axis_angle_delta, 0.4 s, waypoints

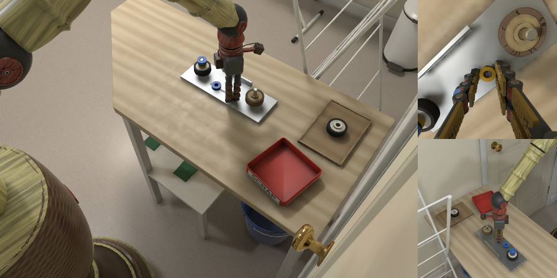R 760 -46 33, 1 0 -100, -53 -85 0, 28. Camera 184 -571 926, 37 42 -83, 71 -70 -3

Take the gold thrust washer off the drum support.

position: 0.0 0.0 0.0; rotation: -0.18 -0.97 -0.16 0.1; gripper: 3.8
